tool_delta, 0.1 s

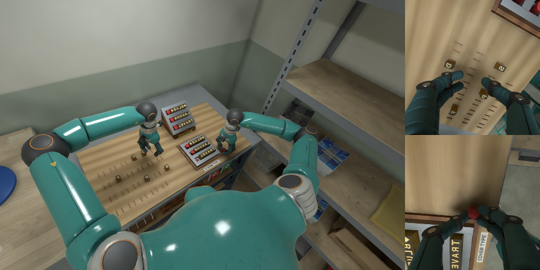R 214 771 593, 0 100 0, 72 0 -69, 13, tips 0 -15 145, 12 17 147, -12 15 146. L -131 706 500, 1 100 0, 86 -1 -51, 32, tips 0 25 145, 12 -24 146, -12 -24 147. Base. Camera 1657, 10 75 66, 99 -14 0

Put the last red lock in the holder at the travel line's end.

R500500494500500500487t500507498i500492497m500494498 L500500500500500500499t500500500i500501500m500500500 B500500500
